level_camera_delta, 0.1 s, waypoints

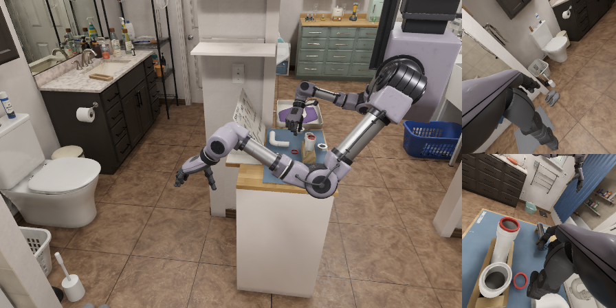R 337 788 1420, 6 99 -14, -55 -8 -83, 30, tips 15 15 109, 24 78 110, 5 44 74, -11 40 66, -27 38 59. L -124 655 837, 0 100 0, 92 0 -38, 96, tips 15 12 123, 26 -105 124, 5 -106 125, -16 -106 122, -40 -102 103. Base. Camera 919, -1 54 84, 100 2 0

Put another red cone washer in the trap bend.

R502537508506484505499t500500500i501500500m500500500r500500499l500500499 L500500500500500500500t500500500i500500500m500500500 B499500500
